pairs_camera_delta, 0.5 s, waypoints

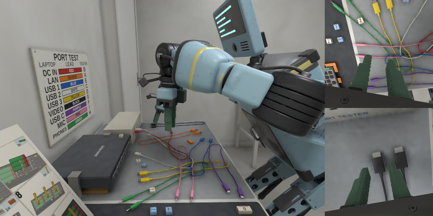R -44 82 1127, -31 93 19, -10 -23 97, 30. L 24 54 569, -1 97 26, 37 -23 90, 25. Base. Camera 398, -3 -97 -25

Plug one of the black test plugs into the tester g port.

R: position x=-8 y=+27 z=+6 rotation rx=+0.0 ry=+0.0 rz=+0.1 | L: position x=+0 y=+0 z=+0 | base forward=+0 left=+0 turn_left=+0.0
